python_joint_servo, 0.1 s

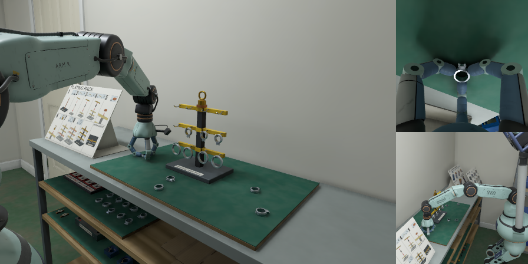R joints -30 67 43 -4 63 -152, 575 346 10, -1 0 -100, -100 -5 1, 24, tips 0 -20 130, 17 9 129, -17 10 129. Torso joints 271. Base. Camera -63 -444 356, 75 62 -23, 64 -77 4
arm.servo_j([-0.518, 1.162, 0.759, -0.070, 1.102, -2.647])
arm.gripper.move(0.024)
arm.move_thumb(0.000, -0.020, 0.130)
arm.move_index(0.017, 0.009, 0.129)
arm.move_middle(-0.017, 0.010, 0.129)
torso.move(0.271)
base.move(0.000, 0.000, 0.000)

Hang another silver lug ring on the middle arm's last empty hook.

arm.servo_j([-0.519, 1.148, 0.766, -0.070, 1.108, -2.647])
arm.gripper.move(0.009)
arm.move_thumb(0.000, -0.007, 0.123)
arm.move_index(0.000, 0.001, 0.119)
arm.move_middle(0.000, 0.000, 0.118)
